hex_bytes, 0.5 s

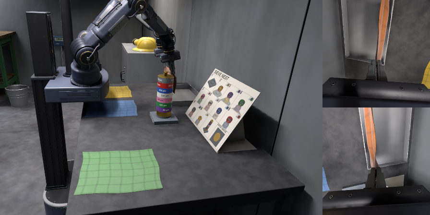R 87 351 1467, 23 97 5, 95 -23 22, 2. L 46 351 1647, 22 97 5, -95 23 -22, 2. Base. Camera 552, 2 37 93, 100 -5 0

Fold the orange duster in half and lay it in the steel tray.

849B949636E6817809FEC7B646396B91A80D802FFF800800800
